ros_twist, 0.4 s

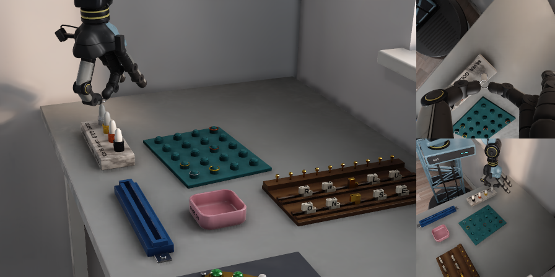R 452 236 865, 3 3 -100, 63 78 4, 13, tips 0 -22 158, 30 118 163, 0 15 160, -30 115 165. Base. Camera 376 -1213 1390, 19 90 -40, 98 -21 0

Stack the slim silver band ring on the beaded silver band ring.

twist: {linear: {x: 0.001, y: -0.001, z: -0.066}, angular: {x: 0.00, y: 0.00, z: 0.00}}
gripper: {position: 0.010}
thumb: {thumb_x: 0.000, thumb_y: 0.000, thumb_z: 0.000}
index: {index_x: 0.000, index_y: 0.000, index_z: 0.000}
middle: {middle_x: 0.000, middle_y: 0.000, middle_z: 0.000}
ring: {ring_x: 0.000, ring_y: 0.000, ring_z: 0.000}
cmd_vel: {linear: {x: 0.000, y: 0.000}, angular: {z: 0.000}}
